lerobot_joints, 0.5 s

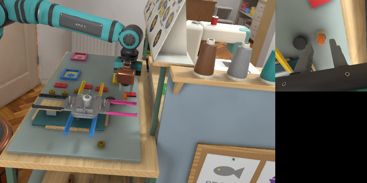R joints 21 25 71 0 83 84, 854 -306 92, 0 0 -100, 97 -26 0, 34. Camera 641 -1324 620, 22 86 -46, 97 -19 11
{"j1.pos": 21.0, "j2.pos": 25.4, "j3.pos": 71.1, "j4.pos": -0.1, "j5.pos": 83.3, "j6.pos": 84.0, "grip.pos": 31}

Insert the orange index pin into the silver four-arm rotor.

{"j1.pos": 21.1, "j2.pos": 25.6, "j3.pos": 73.0, "j4.pos": 0.0, "j5.pos": 81.2, "j6.pos": 83.8, "grip.pos": 31}
